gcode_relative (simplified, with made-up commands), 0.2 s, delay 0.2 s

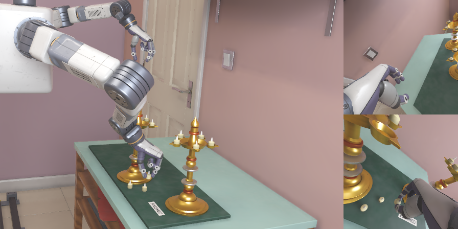R 430 -235 891, 0 0 -100, 100 -5 0, 4, tips 15 34 124, 15 61 125, 6 44 65, -10 41 58, -21 42 53. L 539 200 1233, 0 0 -100, -87 50 0, 36, tips 15 -21 125, 24 -72 126, 6 -73 126, -10 -40 66, -22 -39 60. Base. Camera -83 -1474 1440, 41 88 -24, 91 -40 8

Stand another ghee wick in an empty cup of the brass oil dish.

T1 G91 G1 X-10.9 Y16.3 Z43.0 A0.0 B0.0 C-6.0 S0.0
T2 G91 G1 X0.0 Y0.0 Z0.0 A0.0 B0.0 C0.0 S36.6
